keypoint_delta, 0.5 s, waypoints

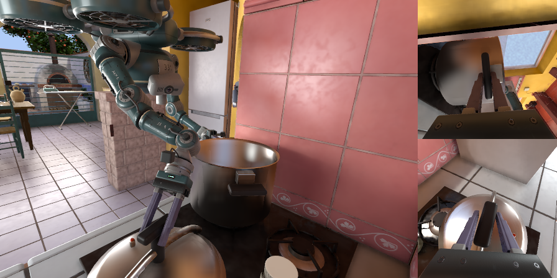R -105 323 364, -26 71 -66, -93 0 36, 39. L 71 279 873, 40 0 -92, 0 -100 0, 16. Camera 486, 1 28 96, 100 -4 0

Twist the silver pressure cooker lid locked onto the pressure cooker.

R500495499466500514538500485 L501499500499515500499483499
